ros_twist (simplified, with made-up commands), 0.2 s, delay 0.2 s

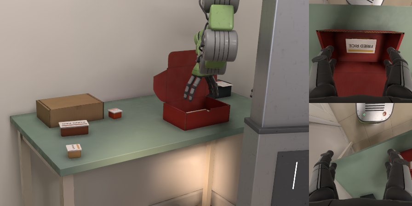R 383 -181 141, 0 0 -100, 0 100 0, 126, tips 18 -74 147, 18 74 147, -18 74 147, -18 -74 147. L 453 112 128, 0 0 -100, -37 93 0, 126, tips 18 73 147, 18 -73 147, -18 -73 147, -18 73 147. Base. Camera -1239 690 634, 93 -20 -30, -20 -98 3

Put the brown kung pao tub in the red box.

right_twist: {linear: {x: 0.000, y: 0.000, z: 0.000}, angular: {x: 0.00, y: 0.00, z: 0.00}}
right_gripper: {position: 0.126}
right_thumb: {thumb_x: 0.000, thumb_y: 0.000, thumb_z: 0.000}
right_index: {index_x: 0.000, index_y: 0.000, index_z: 0.000}
right_middle: {middle_x: 0.000, middle_y: 0.000, middle_z: 0.000}
right_ring: {ring_x: 0.000, ring_y: 0.000, ring_z: 0.000}
left_twist: {linear: {x: 0.000, y: 0.000, z: 0.000}, angular: {x: 0.00, y: 0.00, z: 0.00}}
left_gripper: {position: 0.126}
left_thumb: {thumb_x: 0.000, thumb_y: 0.000, thumb_z: 0.000}
left_index: {index_x: 0.000, index_y: 0.000, index_z: 0.000}
left_middle: {middle_x: 0.000, middle_y: 0.000, middle_z: 0.000}
left_ring: {ring_x: 0.000, ring_y: 0.000, ring_z: 0.000}
cmd_vel: {linear: {x: 0.000, y: 0.000}, angular: {z: 0.00}}
